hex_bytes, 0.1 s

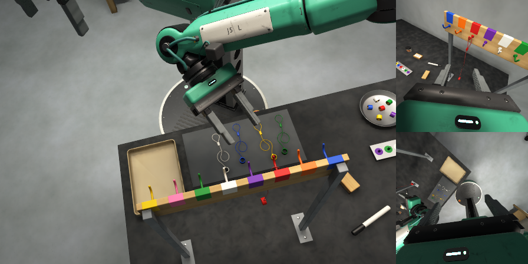R -301 410 457, 0 100 0, -88 0 48, 110. L 14 607 321, 54 46 -71, -79 0 -61, 55. Camera 1813, -10 88 46, 99 12 0

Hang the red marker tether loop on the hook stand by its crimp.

8008018008008008000007EE7FD7F08008008007F7
